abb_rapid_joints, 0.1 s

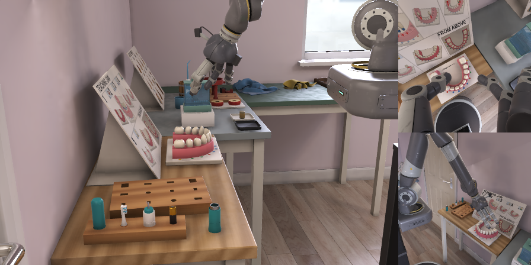R joints 32 13 3 137 35 -3 53, 503 -243 210, 46 -26 -85, -44 -90 4, 60, tips 0 -42 176, 30 123 159, 0 40 178, -30 122 159. Torso joints 863. Base. Camera 410 1018 435, 8 -96 -28, -100 -8 -2
MoveAbsJ [31.7,13.5,3.4,136.6,34.7,-2.7,52.9], vmax, fine, tool0;
g_MoveTo 59.5;
Set_thumb [0.0,-42.5,175.5];
Set_index [30.3,122.5,159.0];
Set_middle [0.0,40.3,178.1];
Set_ring [-30.3,122.4,159.1];
Set_torso [862.9];
Set_base [0.0,0.0,0.0];

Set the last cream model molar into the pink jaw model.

Stop;
